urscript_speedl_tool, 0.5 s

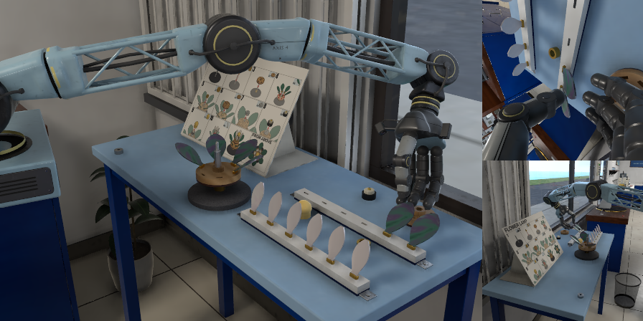R 330 538 1061, -31 73 -61, 57 65 50, 27, tips 0 -8 174, 30 50 178, 0 42 178, -30 50 178. Base. Camera 640, -1 40 92, 100 3 0

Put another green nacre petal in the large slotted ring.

speedl(in_tool([0.000, 0.002, 0.061, 0.00, -0.01, -0.01]), a=5)
rq_move(209)
set_thumb([0.000, 0.000, 0.000])
set_index([0.000, 0.000, 0.000])
set_middle([0.000, 0.000, 0.000])
set_ring([0.000, 0.000, 0.000])
set_base([0.000, 0.000, 0.000])
